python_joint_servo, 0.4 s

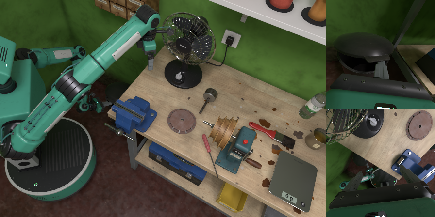R joints 135 -6 -136 30 -28 110 -153, 673 -49 1097, 0 0 -100, 0 -100 0, 110. L joints 50 39 -115 115 -24 -99 130, 468 210 423, 87 25 -41, 33 -94 12, 0. Torso joints 334. Camera 493 -781 1859, 20 50 -84, 96 -26 7
right.servo_j([2.358, -0.098, -2.370, 0.515, -0.491, 1.917, -2.671])
right.gripper.move(0.110)
left.servo_j([0.868, 0.676, -2.009, 2.004, -0.410, -1.724, 2.266])
left.gripper.move(0.000)
torso.move(0.334)

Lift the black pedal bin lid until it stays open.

right.servo_j([2.359, -0.097, -2.370, 0.519, -0.491, 1.914, -2.670])
left.servo_j([1.021, 0.768, -1.935, 2.146, -0.252, -1.810, 2.070])
